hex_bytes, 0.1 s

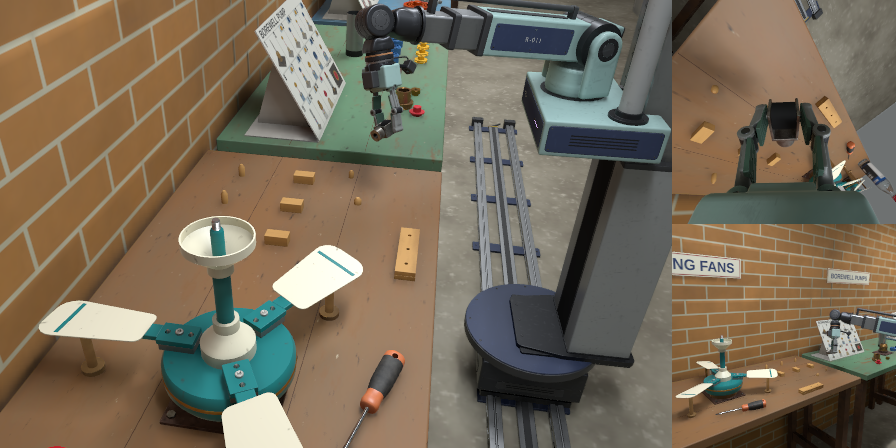R 130 567 1295, 18 94 -29, 66 -34 -67, 39. Base. Camera 1601, 1 54 84, 100 -2 0

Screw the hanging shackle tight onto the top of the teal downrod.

7C186975C77F80E8D2B18800800800
